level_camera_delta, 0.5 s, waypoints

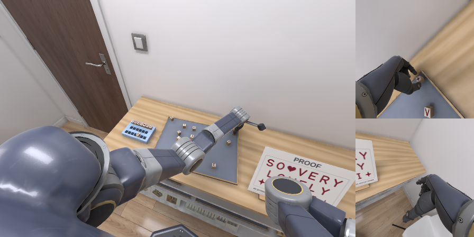R 536 444 -62, 0 100 0, 98 0 19, 72, tips 15 -12 123, 15 106 124, 6 44 75, -10 40 66, -22 39 60. L 329 651 514, 0 100 0, -52 0 -85, 13, tips 15 -27 125, 16 -67 126, 7 -43 74, -10 -40 66, -21 -39 60. Base. Head 32 47. Camera 701, 0 73 68, 100 0 0

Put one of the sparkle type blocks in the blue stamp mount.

R500500500500500500499t500500500i500500500m500500500r500500500l500501501 L500518499500499500501t500501500i499500500m500500500l500500500 B500500500
